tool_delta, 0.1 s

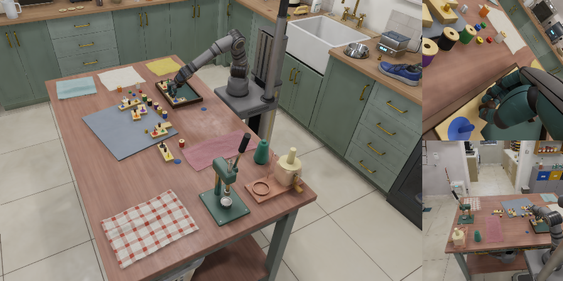R -186 1037 1604, 0 100 0, -71 0 70, 7, tips 12 29 104, 20 48 105, 5 50 105. Base. Camera 1084, 2 65 76, 100 -4 0

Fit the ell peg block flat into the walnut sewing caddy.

R500500499500500500501t500499500i500501500m500501500
